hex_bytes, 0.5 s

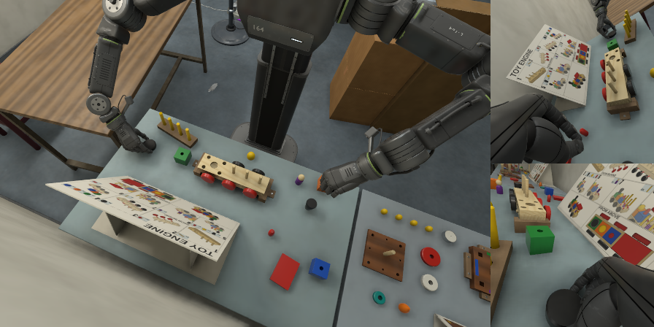R -306 789 471, 40 90 17, 39 0 -92, 30, tips 13 9 104, 12 67 105, 6 36 63, -8 33 55, -18 33 50. L 252 594 247, -1 100 0, 97 1 23, 0, tips 13 -37 103, 14 -46 106, 6 -37 57, -9 -35 51, -18 -34 46. Base. Camera 801, 5 89 46, 100 -6 0

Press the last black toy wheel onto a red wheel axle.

800800800800800800DAF8118BC7E881973E7DC8008007E08008017D97FB7FE7E9800800800800800800FE5800800800800800800800800800800800800800800800800800800
